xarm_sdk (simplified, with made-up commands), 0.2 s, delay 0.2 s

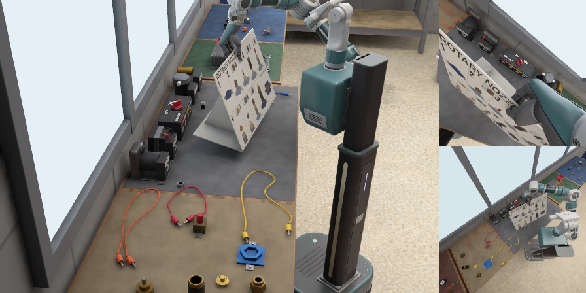R 363 194 328, -38 -27 -88, 72 51 -47, 0, tips 16 40 124, 21 53 125, 4 51 125, -13 48 122, -27 50 108. Base. Camera -1043 1586 1128, 63 -58 -52, -68 -74 0
arm.set_servo_cartesian([362.9, 194.4, 328.2, -151.8, 0.0, 125.5])
arm.set_gripper_position(0)
arm.move_thumb(16.2, 40.5, 123.9)
arm.move_index(20.9, 53.3, 125.1)
arm.move_middle(4.3, 51.5, 124.9)
arm.move_ring(-12.9, 48.2, 121.6)
arm.move_little(-26.9, 50.2, 108.4)
base.move(0.0, 0.0, 0.0)

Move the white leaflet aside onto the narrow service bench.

arm.set_servo_cartesian([411.4, 99.4, 329.4, -151.5, -0.1, 116.6])
arm.set_gripper_position(3)
arm.move_thumb(18.9, 76.9, 102.9)
arm.move_index(18.8, 32.3, 114.3)
arm.move_middle(4.8, 43.3, 120.7)
arm.move_ring(-11.5, 43.9, 119.0)
arm.move_little(-27.5, 50.5, 108.9)
base.move(-0.1, 0.0, 0.0)
